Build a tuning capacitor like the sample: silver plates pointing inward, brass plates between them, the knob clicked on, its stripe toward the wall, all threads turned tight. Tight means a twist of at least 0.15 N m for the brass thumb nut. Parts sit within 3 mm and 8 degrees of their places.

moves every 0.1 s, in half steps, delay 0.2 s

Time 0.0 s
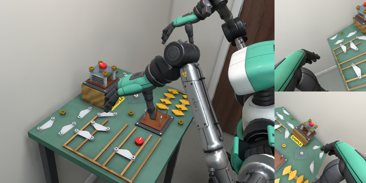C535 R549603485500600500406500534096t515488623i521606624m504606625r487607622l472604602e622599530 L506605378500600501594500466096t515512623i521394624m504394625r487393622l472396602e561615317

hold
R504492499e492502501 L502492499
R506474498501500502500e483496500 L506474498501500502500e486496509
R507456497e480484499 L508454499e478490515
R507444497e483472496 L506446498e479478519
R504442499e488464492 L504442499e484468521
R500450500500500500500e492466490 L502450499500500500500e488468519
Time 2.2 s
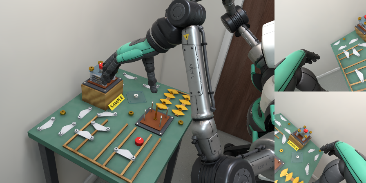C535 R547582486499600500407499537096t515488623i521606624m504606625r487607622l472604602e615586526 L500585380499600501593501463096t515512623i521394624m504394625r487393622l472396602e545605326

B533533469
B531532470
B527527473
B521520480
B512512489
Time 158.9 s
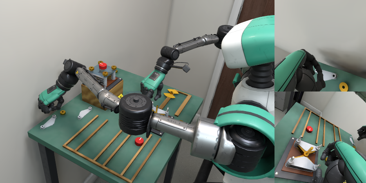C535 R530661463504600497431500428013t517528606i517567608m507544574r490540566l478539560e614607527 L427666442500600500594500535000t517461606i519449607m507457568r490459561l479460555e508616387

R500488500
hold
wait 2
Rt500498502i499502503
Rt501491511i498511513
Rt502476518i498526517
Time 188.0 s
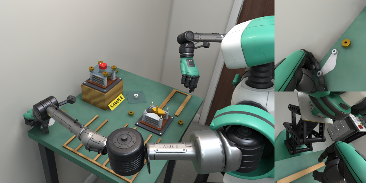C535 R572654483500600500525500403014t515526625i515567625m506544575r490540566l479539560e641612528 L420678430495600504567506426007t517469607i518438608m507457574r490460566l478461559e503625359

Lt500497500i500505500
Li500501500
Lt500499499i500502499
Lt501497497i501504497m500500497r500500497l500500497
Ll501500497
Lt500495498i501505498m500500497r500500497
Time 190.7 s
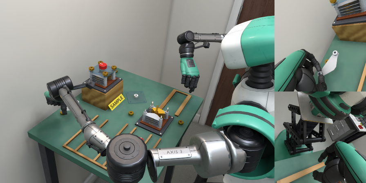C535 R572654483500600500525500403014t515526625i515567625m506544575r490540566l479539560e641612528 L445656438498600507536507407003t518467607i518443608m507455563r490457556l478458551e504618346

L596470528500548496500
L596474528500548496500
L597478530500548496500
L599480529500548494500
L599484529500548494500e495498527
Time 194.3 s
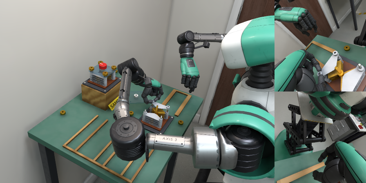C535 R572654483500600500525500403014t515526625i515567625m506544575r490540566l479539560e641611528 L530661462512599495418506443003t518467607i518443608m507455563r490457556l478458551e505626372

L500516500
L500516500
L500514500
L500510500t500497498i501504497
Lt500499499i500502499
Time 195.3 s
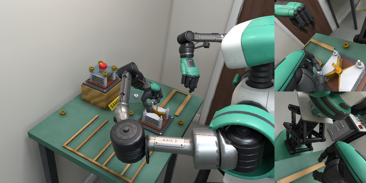C535 R572654483500600500525500403014t515526625i515567625m506544575r490540566l479539560e641611528 L529666462512599495418506443005t518469607i518441608m507455563r490457556l478458551e505628372

Lt499504500i499493500m500501506r500503503
Lt499502500r500502506l501502505
Lm500500506l501501504
Lm500500506
Lr500500502l500500502
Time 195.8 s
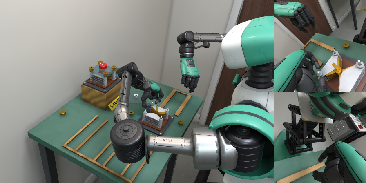C535 R572654483500600500525500403014t515526625i515567625m506544575r490540566l479539560e641611528 L529666462512599495418506443013t517473607i517434608m507456569r490460561l478461555e505628372

Lr500500502
Lr500500502l500500502
Lr500500502
R498498501t500497500i500503500 L501496497m499500501r500500502l501500502
R486496503500502500500i500504500 L499484498r500500502
R468494506500504500500 L495470498
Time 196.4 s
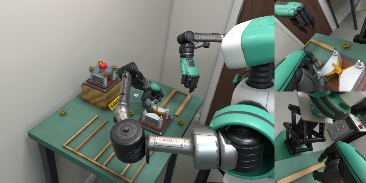C535 R572654483500600500525500403015t515526625i515567625m506544575r490540566l479539560e641611528 L530666462512599495418506443013t517473607i517433608m506456574r490460565l478461558e505628372

R439494508500508500500 L475454490501500504500l500500501e495472491
R415494513500512500500 L451446478502500506500e492466479
R399500515500516500500e419488501 L427450465503500507500e491470471
R392506515500520500500e417490495 L414464458503500507500e494480466
R391512517500520500500e417494490 L404476455504500509500e496486467
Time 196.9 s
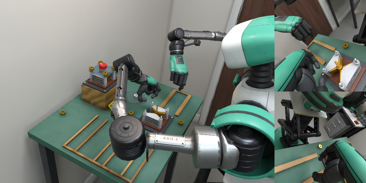C535 R555653486500600500517500401019t515523625i515570625m506544575r490540566l479539560e626610529 L520655458508600496418504443013t517473607i517433608m506456574r490460566l479461559e504622368

R391516517501520502500e418500486 L404484455504500509500e498488471
R393522517501520502500e420504481 L412496460503500507500e498492477
R396528518499518503500e421508476 L425504466502500506500
R408532516501516502500 L448506475501500504500
R423530512501512502500 L468506484
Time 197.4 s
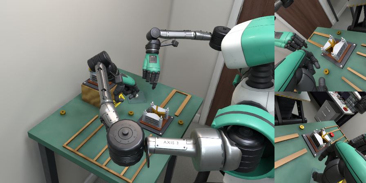C535 R527658491501600500499500400019t515523625i515570625m506544575r490540566l479539560e604610525 L497652447501600500418501443013t517473607i517433608m506456574r490460566l479461559e503620361

R448524509501508502500
R468516506501506502500 L497500499
R484508504
hold
hold
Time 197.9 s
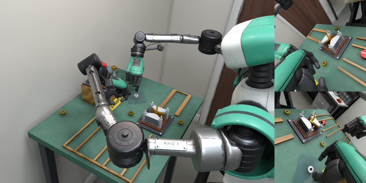C535 R514664493501600500492500400019t515523625i515570625m506544575r490540566l479539560e593613520 L492652445501600500418500443013t517473607i517433608m506456574r490460566l479461559e503620360

hold
R502506499
R502514499
R502524499
R502530499
R502530499e503506501
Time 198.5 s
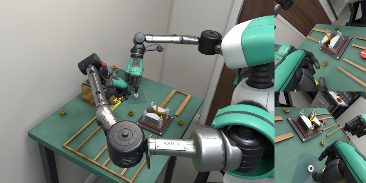C535 R514666493500600500492500400019t515523625i515570625m506544575r490540566l479539560e594614520 L492652445500600500418500443013t517473607i517433608m506456574r490460566l479461559e503620360

R502524499
R503520501
R500520500
R500516500
R500512500
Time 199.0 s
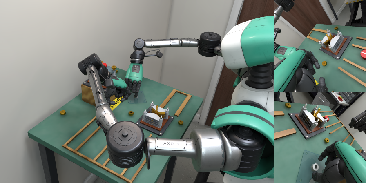C535 R514673493500600500492500400019t515523625i515570625m506544575r490540566l479539560e594616520 L492652445500600500418500443013t517473607i517433608m506456574r490460566l479461559e503620360

hold
hold
Rt500504500i500498500
Rt500507500i500496500
hold
Rt500506499i500496500
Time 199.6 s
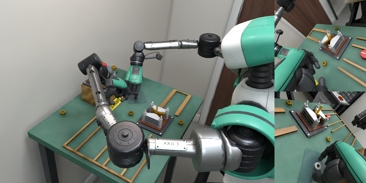C535 R514675493500600500492500400017t515524625i515570625m506543574r490540566l479539560e593617520 L492652445500600500418500443013t517473607i517433608m506456574r490460566l479461559e503620360

Rt500505499i500496500
Rt500504500i500496500
Rt500501500i500496500
Rt500498500i500496500
hold
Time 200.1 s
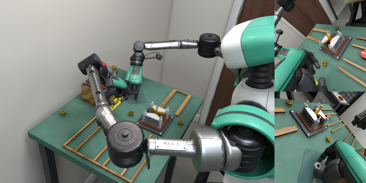C535 R514675493500600500492500400007t515532624i516564625m506543574r490540566l479539560e593617520 L492652445500600500418500443013t517473607i517433608m506456574r490460566l479461559e503620360

Rt500505499i500496499m500500499l500500499
Rt501510498i501493498m500500497r500501498l500500498
Rt501514497i501490497r500500497l501500497
Rt501511497m500500497r500500497
R502492499t501512497i502489496m500500497r500500497l501501497
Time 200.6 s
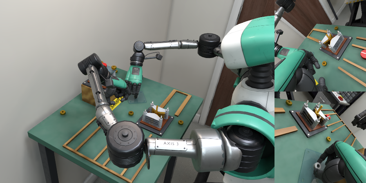C535 R514675493500600500492500400005t515532624i515561625m506544572r490540564l479539558e593617520 L492652445500600500418500443013t517473607i517433608m506456574r490460566l479461559e503620360

R502484499t501511497m500500497r500500497
R500472500m500500497r500500497l500500498
R500468500m500500497r500500497l500500498
R500470500
R502480499i501490497m500500497r500501497l500501498
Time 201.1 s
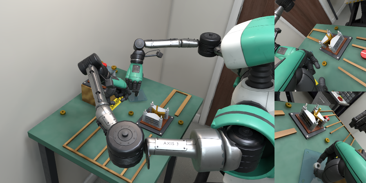C535 R514670493500600500492500400005t515532624i516561625m506544568r490540560l479539554e594615520 L492652445500600500418500443013t517473607i517433608m506456574r490460566l479461559e503620360

R502488499
Rm500500497l500501498
hold
Rm500501498r499501499l500501499
R501498497
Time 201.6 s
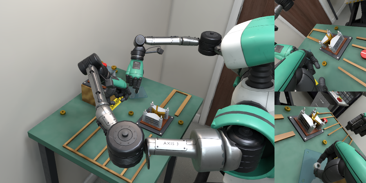C535 R514667493500600500492500400005t515532624i515561625m506544564r491541557l479541552e594614520 L492652445500600500418500443013t517473607i517433608m506456574r490460566l479461559e503620360

R504490492500496500500
R508478482500490500500r500502499e502486499
R517462466501480502500e499478498
R525452452500474500500e497478497
R528450445500468500500e492480495
R529458442500464500500e491484493
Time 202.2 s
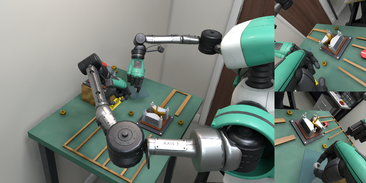C535 R517662488500600500502500400006t515532624i515561625m506545563r490543556l478541551e594610520 L492652445500600500418500443013t517473607i517433608m506456574r490460566l479461559e503620360

R529462442500462500500e486486490
R531466441500464500500e483488489
R531476439500464500500e482490487
R531478439500462500500e479488484
R533482439499462498500e477490483
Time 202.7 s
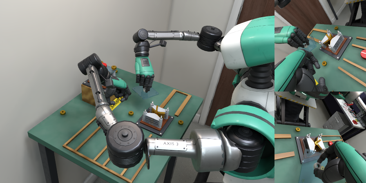C535 R524652473499600500534501406006t515532624i515561625m506545563r490543556l478541551e590607518 L492652445501600500418500443013t517473607i517433608m506456574r490460566l479461559e503620360

R532488437499464498500
R529496440500468500500
R527500447500474500500
R524504461500482500500
R516504475500490500500
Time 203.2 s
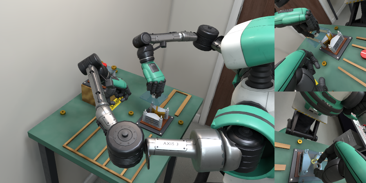C535 R532649457499600500562501421006t515532624i515561625m506545563r490543556l478541551e585606513 L492652445500600500418500443013t517473607i517433608m506456574r490460566l479461559e503620360

R506502487
hold
R500498500497500499500
hold
R501500502500500500500
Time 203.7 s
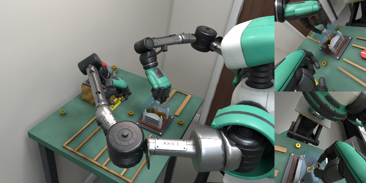C535 R535649452499600500567501426006t515532624i515561625m506545563r490543556l478541551e583606513 L492652445500600500418500443013t517473607i517433608m506456574r490460566l479461559e503620360

hold
R499504498
R499506498503500501500
R499508498503502501500e499494498
R499508498
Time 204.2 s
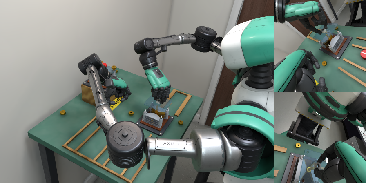C535 R534650452499600500567501426006t515532624i515561625m506545563r490543556l478541551e583607513 L492652445500600500418500443013t517473607i517433608m506456574r490460566l479461559e503620360

R499508498
R500508500
R500506500
R500506500
R502508499
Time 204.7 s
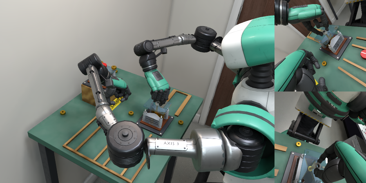C535 R534652452499600501566501425006t515532624i515561625m506545563r490543556l478541551e583607512 L492652445500600500418500443013t517473607i517433608m506456574r490460566l479461559e503620360

R502508499
R500506500
R500504500
R500502500
hold
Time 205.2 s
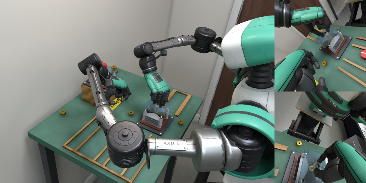C535 R534654452499600501566501425006t515532624i515561625m506545563r490543556l478541551e583608513 L492652445500600500418500443013t517473607i517433608m506456574r490460566l479461559e503620360

R500500500
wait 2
R500500500
R500504500
R500508500499498498500
R502510499t502512496
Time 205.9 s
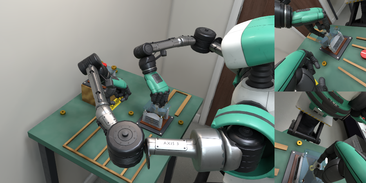C535 R534655452499600501566501425006t515532624i515561625m506545563r490543556l478541551e583608513 L492652445500600500418500443013t517473607i517433608m506456574r490460566l479461559e503620360

R502510499500500500500
R500510500
R500508500
R500508500
R500510500
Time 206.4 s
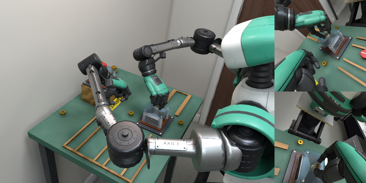C535 R534658452500600501567501426005t515533624i515562625m506545563r490543556l478541551e583609513 L492652445500600500418500443013t517473607i517433608m506456574r490460566l479461559e503620360

R500510500
hold
hold
hold
R502494499
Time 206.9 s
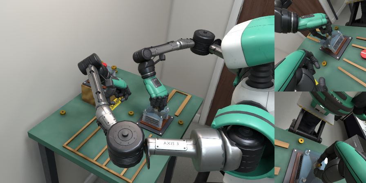C535 R534660452500600501567501426005t515533624i515561625m506545563r490543556l478541551e583610513 L492652445500600500418500443013t517473607i517433608m506456574r490460566l479461559e503620360

R502490499
R500486500
R500486500e499484498
R500484500e499484498
R502486499e500492500
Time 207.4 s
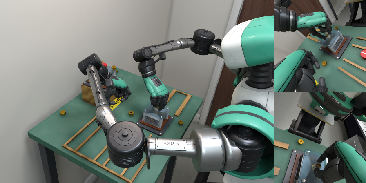C535 R534657452500600501567501426005t515533624i515562625m506545563r490543556l478541551e583609513 L492652445500600500418500443013t517473607i517433608m506456574r490460566l479461559e503620360

R502486499
R500488500
R500490500
hold
hold
